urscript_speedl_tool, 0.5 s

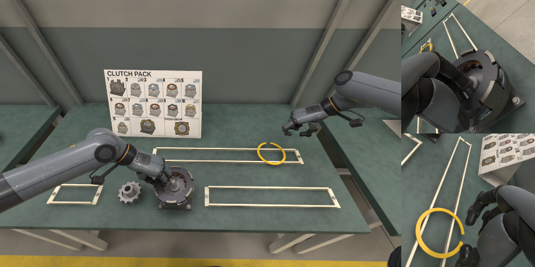R 362 500 446, -1 100 -1, -97 0 23, 15, tips 17 24 108, 26 69 109, 6 44 75, -13 40 67. L -146 545 273, 6 100 1, -100 6 3, 18, tips 16 -31 123, 25 -65 125, 6 -67 125, -14 -43 56. Base. Camera 633, 0 74 67, 100 0 0

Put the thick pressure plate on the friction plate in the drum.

speedl(in_tool([0.000, 0.000, 0.000, 0.00, 0.00, 0.00]), a=5) # right
rq_move(215) # right
set_thumb([0.000, 0.000, 0.000]) # right
set_index([0.000, 0.000, 0.000]) # right
set_middle([0.000, 0.000, 0.000]) # right
set_ring([0.000, 0.000, 0.000]) # right
speedl(in_tool([0.001, 0.000, 0.001, 0.00, 0.00, 0.00]), a=5) # left
rq_move(192) # left
set_thumb([-0.007, 0.055, 0.019]) # left
set_index([0.002, -0.037, 0.011]) # left
set_middle([0.000, -0.033, 0.013]) # left
set_ring([0.000, 0.000, 0.000]) # left
set_base([0.000, 0.000, 0.000])
